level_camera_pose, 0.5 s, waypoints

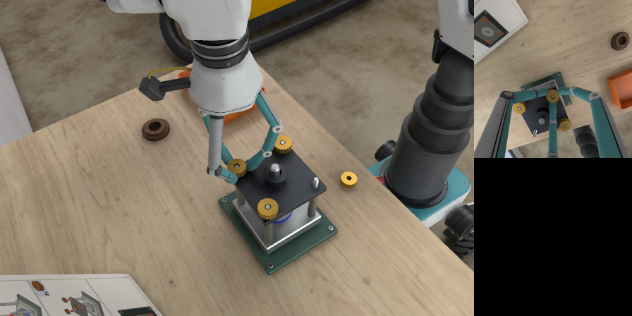R -36 468 348, 0 100 0, 35 0 94, 22, tips 0 -17 199, 15 8 199, -15 9 199. Camera 594, -6 79 61, 100 8 0
R491617337500600500535500594022t500500500i500500500m500500500

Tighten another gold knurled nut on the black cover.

R491617337500600500600500498008t500511497i485494495m512491495
